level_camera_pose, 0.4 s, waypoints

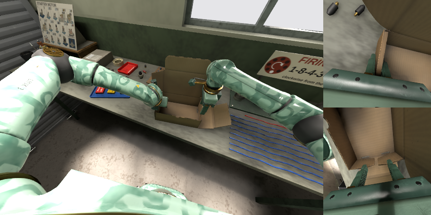R 209 428 342, 1 100 2, 21 -2 98, 55. L -11 479 406, 15 85 50, 97 -4 -23, 11. Base. Camera 510, 0 78 62, 100 0 0
R552607335501600502521498598055 L497620352515585550597496477011 B500500500

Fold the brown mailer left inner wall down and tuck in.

R552609335501600501521499598055 L497620352518585549597493477000
